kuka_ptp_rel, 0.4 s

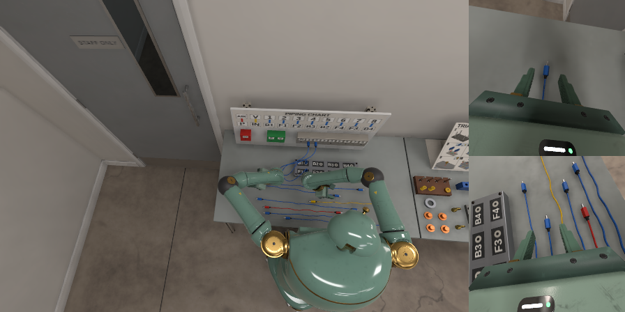R joints 102 -8 -126 86 143 -121 44, 393 -80 54, -5 -69 -72, -100 7 0, 49. L joints 102 46 -126 114 101 -120 16, 433 368 56, 10 66 -75, 99 -15 0, 48. Torso joints 322. Base. Camera -48 295 1520, 39 11 -91, 9 -99 -8

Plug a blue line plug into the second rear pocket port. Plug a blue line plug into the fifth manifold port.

R: PTP_REL {A1 -3.54, A2 3.48, A3 -2.23, A4 1.58, A5 -5.72, A6 2.87, A7 0.21}
R: GRIP(16.2)
L: PTP_REL {A1 -5.00, A2 0.94, A3 0.51, A4 -5.26, A5 -5.77, A6 4.43, A7 -2.65}
L: GRIP(15.9)
